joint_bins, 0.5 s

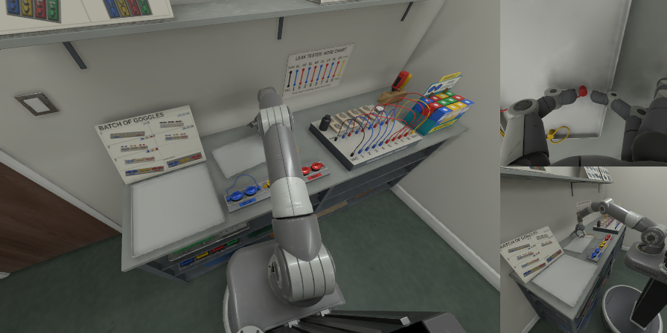R joints 5 65 -13 51 -5 74 -54, 803 -134 841, 6 2 -100, 96 27 7, 22, tips 0 -24 158, 30 124 157, 0 22 160, -30 124 157. Torso joints 729. Base. Camera 14 139 1592, 61 -15 -78, -24 -97 0

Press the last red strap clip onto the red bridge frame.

128 129 128 128 128 127 128 20 128 132 128 128 128 128 128 124 128 128 128 128 128 128 128 128
